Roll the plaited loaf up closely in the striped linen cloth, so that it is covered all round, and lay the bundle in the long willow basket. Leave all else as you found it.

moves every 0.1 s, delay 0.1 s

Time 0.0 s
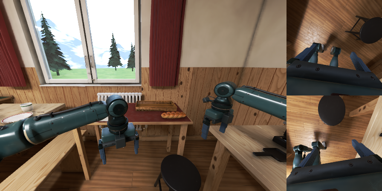C518 R582580343500600500593500536110e624542283 L479587322500600500594500534110e415543284 E480518

hold
E506510
E519535
E535565
E546586
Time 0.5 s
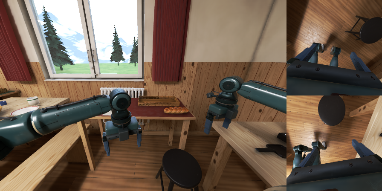C522 R587578340500600500595500531110e626540278 L484586323500600500595500530110e418541288 E482522

E546587
E536567
hold
hold
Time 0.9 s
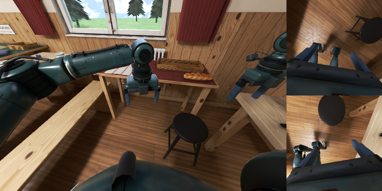C542 R606571324500600500599500514110e633533256 L501578326500600500599500512110e430534303 E493542

hold
hold
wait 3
B501500500
B506502498
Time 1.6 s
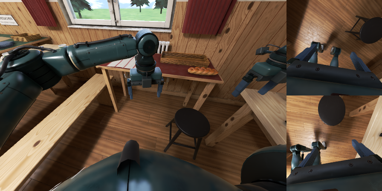C544 R608570322500600500599500512110e633532254 L503577326500600500599500511110e432533305 E494544

B512504496
B519507494
B525509492
B532511490
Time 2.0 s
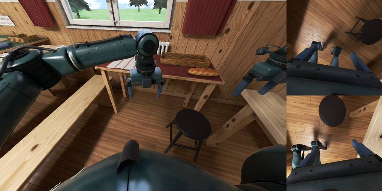C544 R608570322500600500599500512110e634532253 L503577326500600500599500511110e432533304 E494544

B537512489
B542514487
B546515486
B552517484
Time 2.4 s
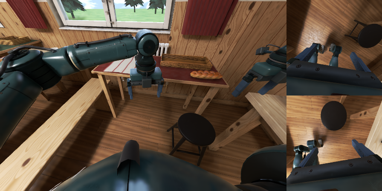C544 R608570322500600500599500512110e634532252 L503577326500600500599500511110e432533302 E494544

B555518483
B559519481
B562520481
B565521480
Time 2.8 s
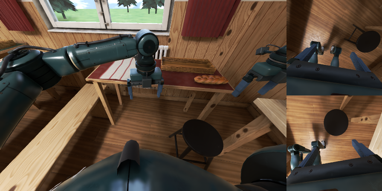C544 R608570322500600500599500512110e635532252 L503577326500600500599500510110e432533301 E494544

B566521480
B566521479
B568522479
B568522479
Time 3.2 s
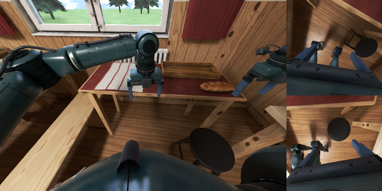C544 R608570322500600500599500512110e635532252 L503577326500600500599500510110e432533301 E494544

B566522479
B565521479
B563520480
B561520482
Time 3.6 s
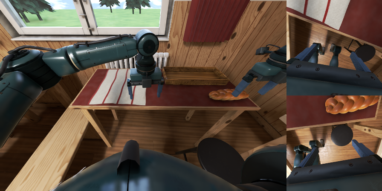C544 R608570322500600500599500512110e635532252 L503577326500600500599500510110e433533301 E494544

B558519482
B555518483
B550517484
B546515486
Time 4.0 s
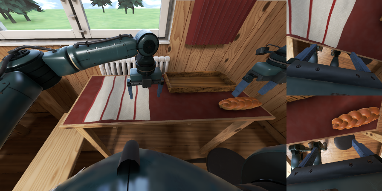C544 R608570322500600500599500512110e635532252 L503577326500600500599500510110e432533302 E494544

B540513488
B534511489
B529510491
B523508493
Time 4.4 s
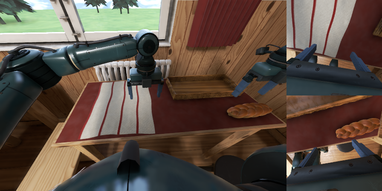C544 R608570322500600500599500512110e634532253 L503577326500600500599500510110e432533303 E494544

B518506495
B511504496
hold
hold
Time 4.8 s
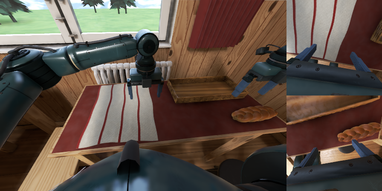C544 R608570322500600500599500512110e634532254 L503578326500600500599500510110e432533304 E494544

hold
hold
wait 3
R501500500500501500500
R502500500500502500500
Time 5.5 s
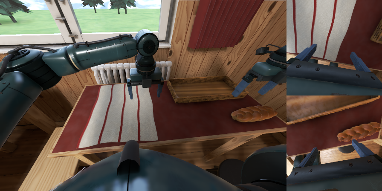C544 R608570322500600500599500512110e634532254 L503577326500600500599500510110e432533305 E494544

R503500500500504500500
R505500500500505500500e500499499
R507500500501506500500e500498497
R508500500501508499500
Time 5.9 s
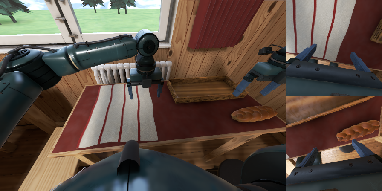C544 R610570322500600500600500505110e634532254 L503577326500600500599500511110e432533305 E494544

R509500500500510499500e500499499
R510500500500511500500e500498498
R511500500501512500500
R512501500501513500500e501503496
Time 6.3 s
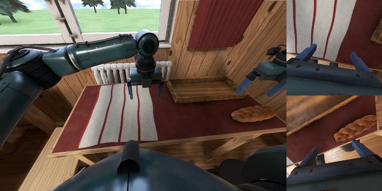C544 R614570322500600501599500490110e634532252 L503577326500600500599500511110e432533305 E494544

R513502500500514500500e501503496
R514502499500515500500e501503496
R514502499500516499500e501503496
R514502499501517499500e501503496
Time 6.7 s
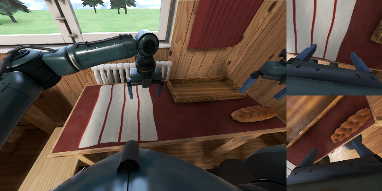C544 R619571322501600501595500468110e634533250 L503577326500600500599500510110e431533305 E494544

R515503499501517500500e501503497
R515503498500517501500e501503497
R514504498500517501500e502506497
R513505499500517500500e501506497
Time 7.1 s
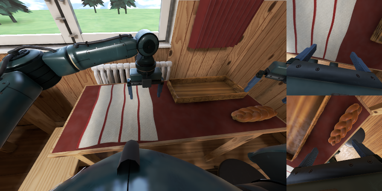C544 R626572322501600501583500444110e634535249 L503577326500600500599500510110e432533305 E494544

R513505499500517500500e501503498
R513505498500517500500e501503498
R513505498500516500500e501505498
R511505499500516500500e500506499 Le500501501
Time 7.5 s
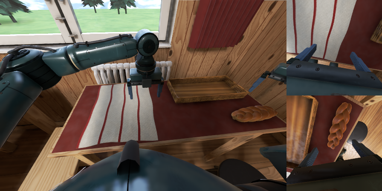C544 R632574322501600501565501424110e635536248 L503577326500600500599500511110e432533305 E494544

R510505499500515501500e501505500
R509505499500514501500e500505500 Le500501501
R509506499500514500500e501504500
R508505500500513500500e500504501 Le500500501
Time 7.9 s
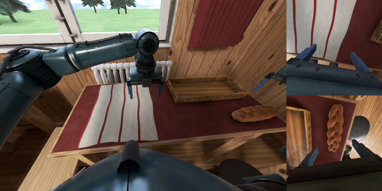C544 R636576321500600501546501411110e635538247 L503577326500600500599500511110e432533305 E494544

R508505499499511500500e501503501
R506504500500510500500e500503501 Le500500501
R505504500500510500500e501502501
R505503500500508500500e501502501
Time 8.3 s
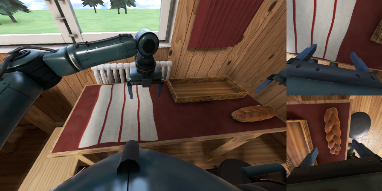C544 R639578321500600501530501405110e635540248 L503577326500600500599500511110e432534305 E494544

R504503500499507500500e500503501
R503502500500506500500e500503501 Le500501501
R503501500500504500500 Le500496500
R502501500500503500500
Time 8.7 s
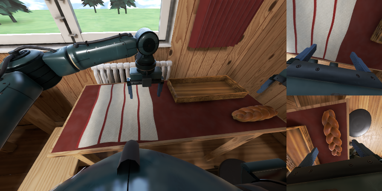C544 R641579321500600500520500402110e635541248 L503577326500600500599500511110e432534305 E494544

hold
hold
hold
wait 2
L494500503500500500460
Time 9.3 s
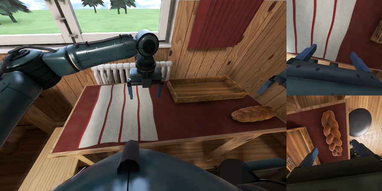C544 R641580321500600500518500402110e635541248 L503577326500600500599500510110e432533305 E494544

R500502500 L486500506501500500460
R500504500 L475499511502500500460
R500505500 L464499517503500500460
R500505500 L454499521503501500460
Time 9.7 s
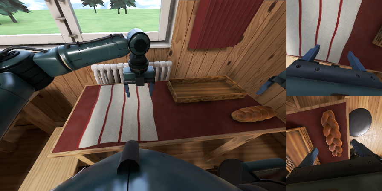C544 R641581321500600500518500402110e635541248 L495577330500600502599500510086e426534304 E494544

R499506500 L449498523503501501500
R499507500 L446498524503500501500
R500507501 L446498524504500501500e466500484
R500507501 L447499524504501501500e469498483
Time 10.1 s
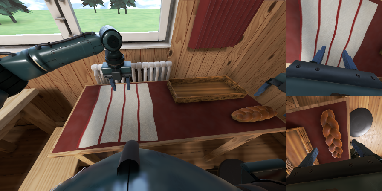C544 R641584321500600500518500402110e635541247 L472576340500600507600500510051e411535299 E494544

R500508500 L447498525504501500500e472499483
R500507500 L447498525503500500500e477501485
R500507501 L447498525504500501500e480502486
R500507501 L447499524504500501500e483501487
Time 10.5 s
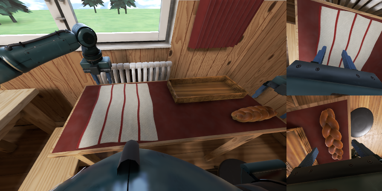C544 R641587322500600500518500402110e635541247 L448576351499599513600499509051e398535291 E494544

R500507500 L447499524504500501500
R500506500 L452498522503500501500
R500505500 L460498518503501501500
R500504500 L471499513
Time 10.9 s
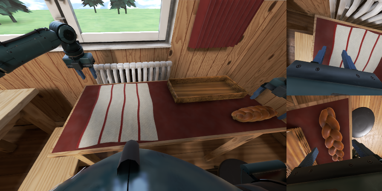C544 R641590322500600500518500402110e635541247 L426575361499598518600500508051e392535287 E494544

R500503500 L483500508501500500500
L493500504501500500500
L498500501
hold
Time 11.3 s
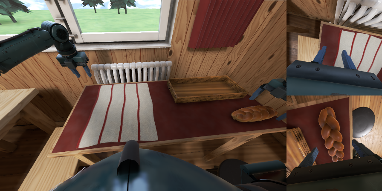C544 R641591322500600500518500402110e635541247 L419575364499598519600500508051e391535286 E494544

hold
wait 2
R500502501
R499504501500500500497
R499506501
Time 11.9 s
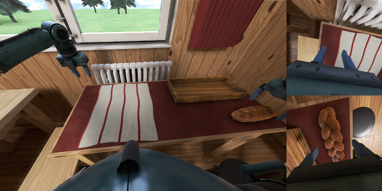C544 R641591322500600500518500402110e635541247 L419575364498598520600500508051e391535286 E494544

R500506501500500500497
R500505501
R500505501500501500497
R500505500
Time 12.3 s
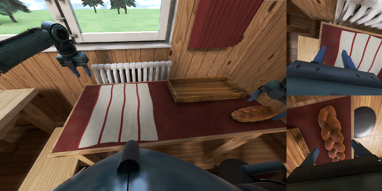C544 R641594322500600500518500402101e635541247 L419575364498598520600500508051e391535286 E494544

R500505500500500500497
R500506500
R500506500500500500497
R500505500
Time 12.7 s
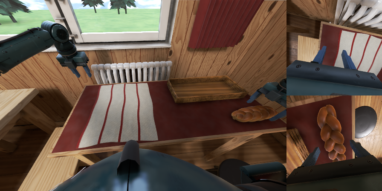C544 R641596322500600500518500402095e635541247 L419575364498598520600500508051e391535286 E494544

R500505500500500500497
R500505500
R500505500500500500497
R500505500
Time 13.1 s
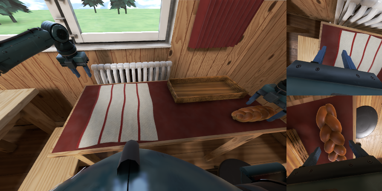C544 R641599323500600500518500402089e635541247 L419575364498598520600500508051e391535286 E494544

R500505500500500499497
R500505500
R500505500500500500497
R500505500
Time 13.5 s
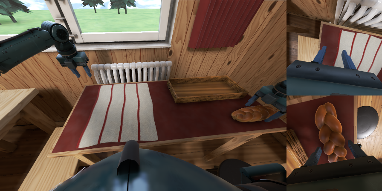C544 R641601322500600500518500402083e635542247 L420575364498598520600500508051e391535286 E494544

R500505500500500500497
R500505500
R500506500500500500497
R500506500
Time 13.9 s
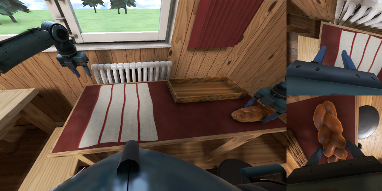C544 R641603323500600500517500402077e635542248 L420575364498598520600500508051e391535286 E494544

R500505500500500500497
hold
R500500500500500500497
hold
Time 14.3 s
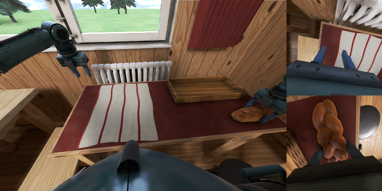C544 R641604323500600500518500402074e635542248 L420575364499598520600500508051e391535286 E494544

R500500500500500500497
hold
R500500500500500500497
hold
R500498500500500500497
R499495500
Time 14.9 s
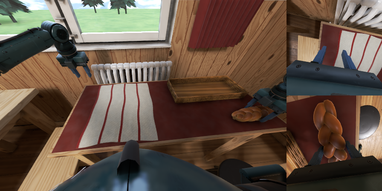C544 R641604323500600500518500402070e635542248 L419575364498598520600500508051e391535286 E494544

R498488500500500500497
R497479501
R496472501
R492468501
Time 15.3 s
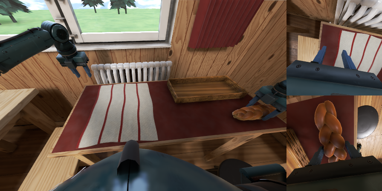C544 R640599323500600500518500402070e635541248 L419575364498598520600500508051e391535286 E494544

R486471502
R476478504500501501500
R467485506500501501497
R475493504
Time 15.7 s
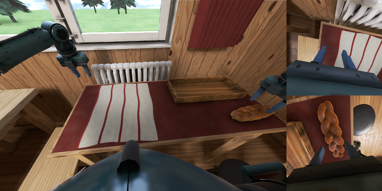C544 R633587323500600500517500401066e635541249 L419575364498598520600500508051e391535286 E494544

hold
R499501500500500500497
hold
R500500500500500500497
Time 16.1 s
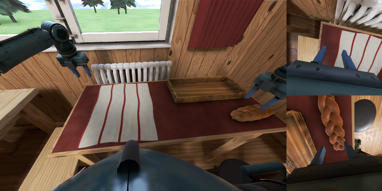C544 R627585324500600500517500401060e635541250 L419575364498598520600500508051e391535286 E494544

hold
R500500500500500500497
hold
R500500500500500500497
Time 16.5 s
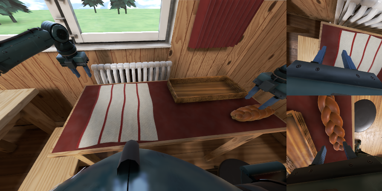C544 R627585324500600500517500401054e635541250 L420575364498598520600500508051e391535286 E494544

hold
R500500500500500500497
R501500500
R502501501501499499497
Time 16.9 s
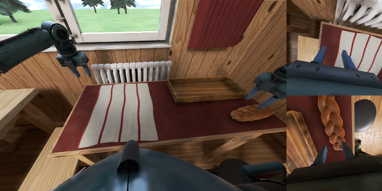C544 R627585324500600500517500401048e635541250 L419575364498598520600500508051e391535286 E494544

R505503502502497497500
R508504502503495495497
R511505503503493494500
R513506505504492492497
